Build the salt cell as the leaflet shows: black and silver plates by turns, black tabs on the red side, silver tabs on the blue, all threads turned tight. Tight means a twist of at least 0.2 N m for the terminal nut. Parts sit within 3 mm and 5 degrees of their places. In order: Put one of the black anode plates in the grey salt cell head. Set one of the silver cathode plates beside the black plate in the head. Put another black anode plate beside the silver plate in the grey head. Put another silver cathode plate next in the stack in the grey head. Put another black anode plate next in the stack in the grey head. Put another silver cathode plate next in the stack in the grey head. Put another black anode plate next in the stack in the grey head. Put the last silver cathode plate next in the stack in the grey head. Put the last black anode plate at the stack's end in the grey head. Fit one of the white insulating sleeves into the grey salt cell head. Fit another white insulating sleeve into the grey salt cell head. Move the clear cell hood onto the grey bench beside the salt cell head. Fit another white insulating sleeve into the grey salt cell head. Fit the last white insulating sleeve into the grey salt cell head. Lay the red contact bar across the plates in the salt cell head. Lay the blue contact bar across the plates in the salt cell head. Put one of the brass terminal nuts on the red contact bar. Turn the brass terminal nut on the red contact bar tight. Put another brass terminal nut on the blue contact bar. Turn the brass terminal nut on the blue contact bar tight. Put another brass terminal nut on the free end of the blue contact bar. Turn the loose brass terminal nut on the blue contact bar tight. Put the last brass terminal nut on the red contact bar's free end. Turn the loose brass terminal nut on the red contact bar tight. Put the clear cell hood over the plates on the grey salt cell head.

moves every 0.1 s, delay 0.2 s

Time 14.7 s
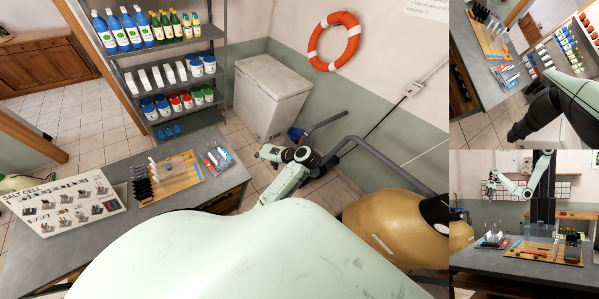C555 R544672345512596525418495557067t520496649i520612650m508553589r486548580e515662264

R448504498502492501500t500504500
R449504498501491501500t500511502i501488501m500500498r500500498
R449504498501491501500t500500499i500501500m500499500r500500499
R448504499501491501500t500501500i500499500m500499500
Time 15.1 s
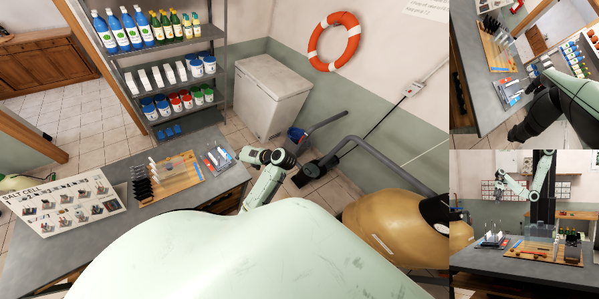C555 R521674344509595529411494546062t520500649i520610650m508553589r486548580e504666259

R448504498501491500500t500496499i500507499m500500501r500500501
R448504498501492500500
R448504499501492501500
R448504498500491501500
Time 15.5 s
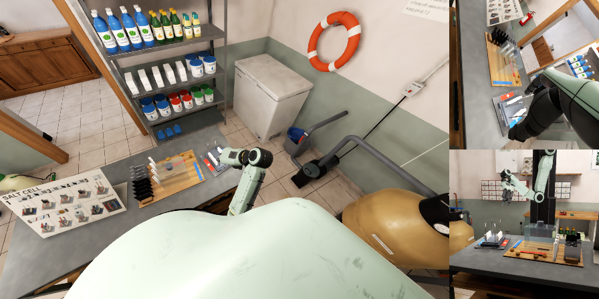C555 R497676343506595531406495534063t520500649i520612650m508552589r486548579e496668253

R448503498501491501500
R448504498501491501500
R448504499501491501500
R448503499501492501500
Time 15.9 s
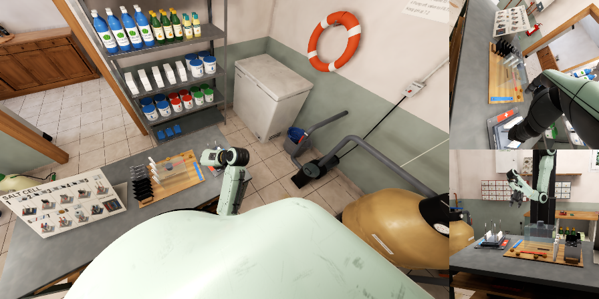C555 R474677342502595533402495521064t520499649i520613650m508552590r486548580e491668250

R447503499501492501500
R448504499501491500500
R448504499501491500500
R448503499502491501500
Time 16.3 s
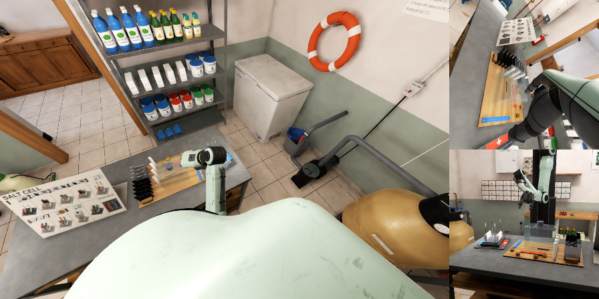C555 R451679342499594534400496508064t520499649i520613650m508552590r486548580e487668251

R448503499502491501500
R448504498501492500500
R447504499501492500500
R447503499501491501500
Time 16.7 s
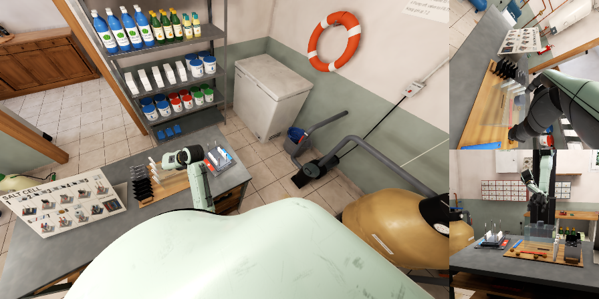C555 R428680341496593535400497496064t520499649i520613650m508552590r486548580e483668255

R448503499502491501500
R448503499502491501500
R448503499501491500500
R447503499501492500500
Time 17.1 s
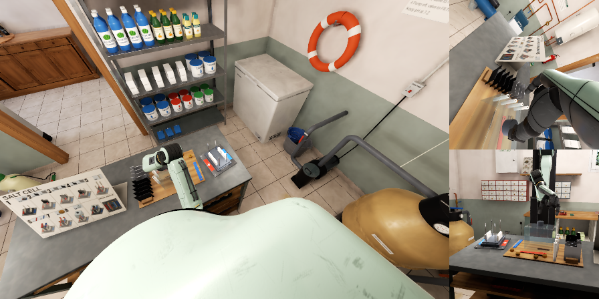C555 R404682340491593536402498482064t520499649i520613650m508552590r486548580e475665261

R447504499502492501500
R449507499502491501500
R452512499501491500500
R461521500501492500500
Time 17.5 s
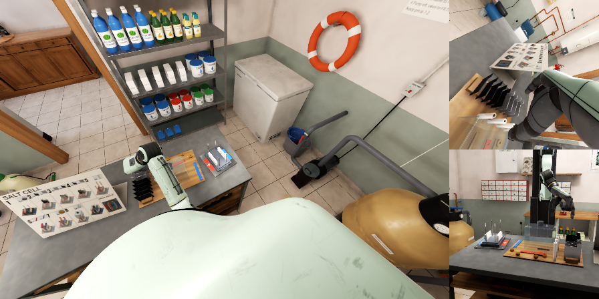C555 R381684339487592537405499470064t520499649i520613650m508552590r486548580e464661268

R472529500501493501500
R484532500501494501500
R493529501501495501500
R499519501501497501500
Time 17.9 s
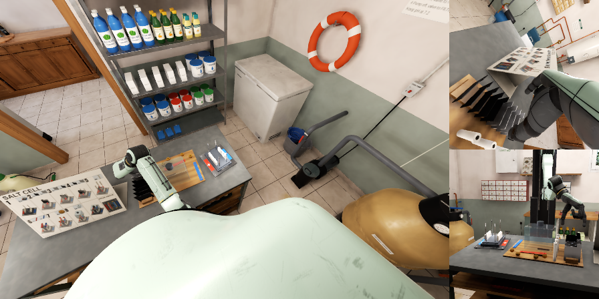C555 R368696339484592536409500459064t520499649i520613650m508552590r486548580e458658271

hold
hold
hold
R500508499t500503500i500497500
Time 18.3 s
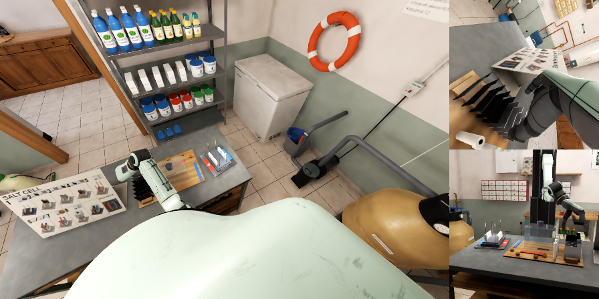C555 R367701339483591537410500457064t520499649i520613650m508552590r486548580e458659271

R501516498i500496500m500500499r500500499
R501520498t500501500i500499500m501500500r500500501
R501521500t500501500i500498500m500500501r500500501
R500521500i499500500m500500501r500500501
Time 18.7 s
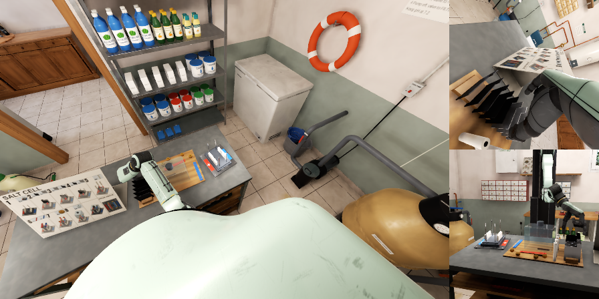C555 R368705338483591536410500457060t520502649i520610650m508553589r486548579e459659270

R500519500
R500515500
R501512500
R500507500
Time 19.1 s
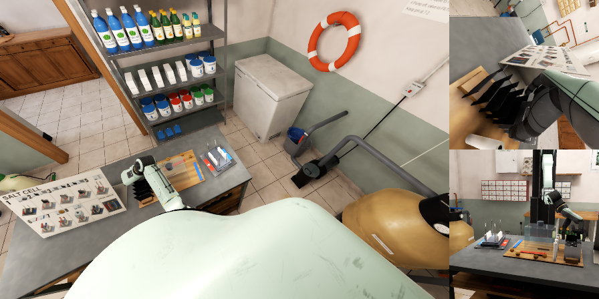C555 R368715338483592536410500457060t520502649i519610650m508552590r486548580e459659270

hold
hold
Rt500501500i501498500
Rt500504500i501495500
Ri500495500
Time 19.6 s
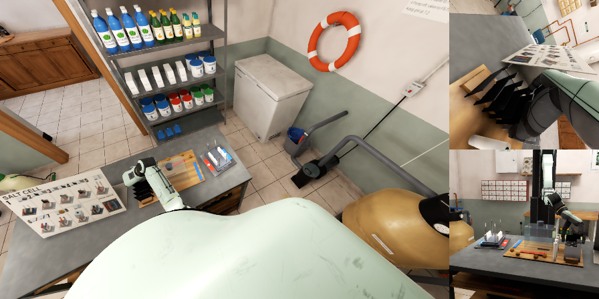C555 R368717338482591537410500457059t520502649i519609650m508552590r486548580e459659270

Rt500504500i500494500
Rt500504500i500494500
Rt499504500i500495500
Rt499502500i500498500m500500499r500500499
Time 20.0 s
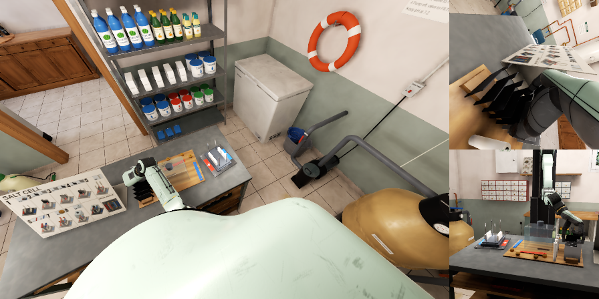C555 R368717338482591537410500457052t520506649i520603650m508552590r486548580e459659270

Rt500504500i500496500m500500497r500500497
Rm500499496r500500496
Rt500505500i500495500m500500496
Rt500505500i500494500m500500496r500500496
hold
Rm500500497r500501497
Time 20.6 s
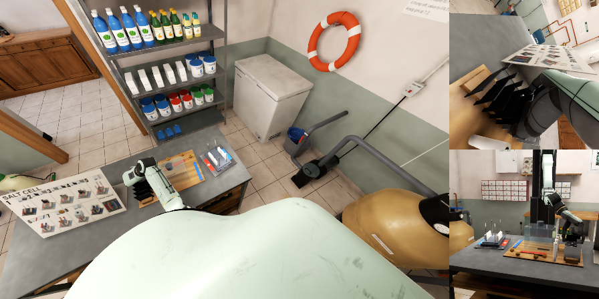C555 R368717338482591537410500457051t520507649i519603650m508552586r486548577e459659270

R500499500t500506500i501493500m500500497r500501498
R500495500t500507500m500500497r500501497
R500489500t500508500i501492500m500500497r500501497
R501484500m500501497r500501497
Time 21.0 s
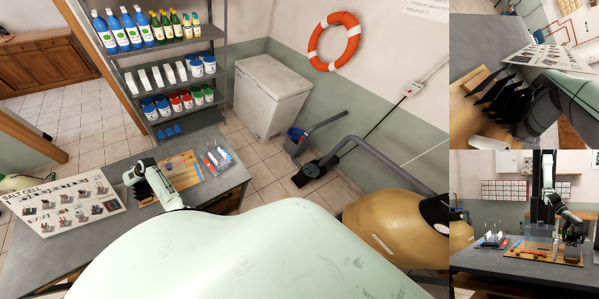C555 R368716338483591537410500457051t520507649i519602650m508552582r486549573e460659270

R500480500r500501498
R500474499
R500469500500499500500
R500464500
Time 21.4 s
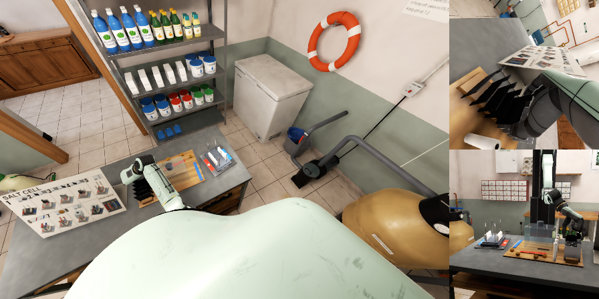C555 R368710338482591537410500457051t520507649i519602650m508553579r486551570e460659270

R501460501500498500500m500500499
R504455502
R509453505500498499500
R520457510
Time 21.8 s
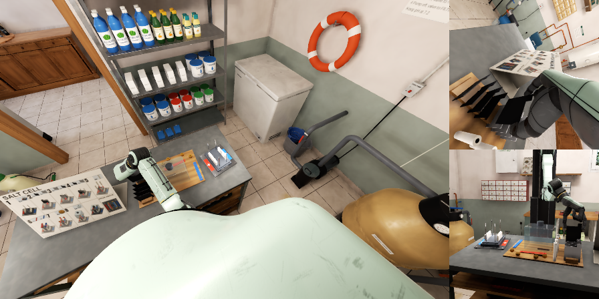C555 R368694338481591537411500455051t520507649i519602650m508553578r486551569e459658272

R531464516499498500500
R541478520499498500500
R546490524
R548499525499498499500
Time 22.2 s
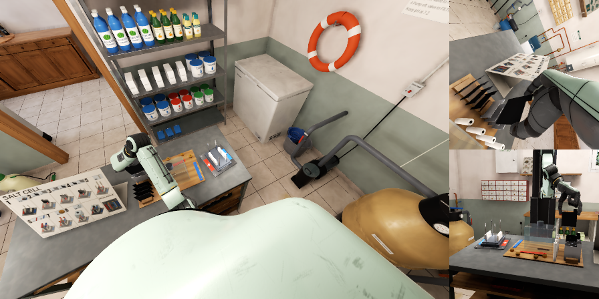C555 R379674343480591536412500452051t520507649i519602650m508553577r486551569e461656278

R549504524
R549505524500498499500
R549505524500498499500
R548504524500498500500
